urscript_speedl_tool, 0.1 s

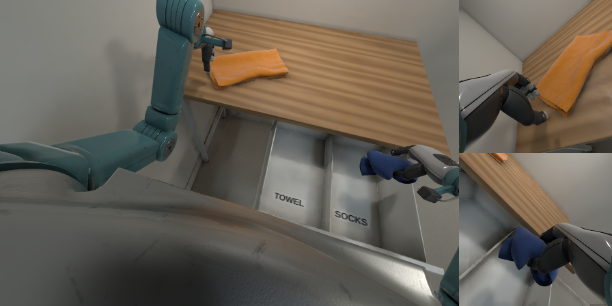R 466 424 142, 2 100 9, 25 -10 96, 13, tips 15 36 123, 21 64 125, 4 65 125. L -67 341 470, 1 100 10, -5 10 -99, 40, tips 15 -20 124, 21 -74 125, 4 -75 125. Base. Camera 1284, 0 91 40, 100 0 0

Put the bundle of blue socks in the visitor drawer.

speedl(in_tool([-0.025, -0.088, 0.211, 0.00, 0.00, 0.00]), a=5) # right
rq_move(255) # right
set_thumb([0.000, 0.000, 0.000]) # right
set_index([0.000, 0.000, 0.000]) # right
set_middle([0.000, 0.000, 0.000]) # right
speedl(in_tool([0.000, 0.000, 0.000, 0.00, 0.00, 0.00]), a=5) # left
rq_move(149) # left
set_thumb([0.000, 0.000, 0.000]) # left
set_index([0.000, 0.000, 0.000]) # left
set_middle([0.000, 0.000, 0.000]) # left
set_base([0.000, 0.000, 0.00])
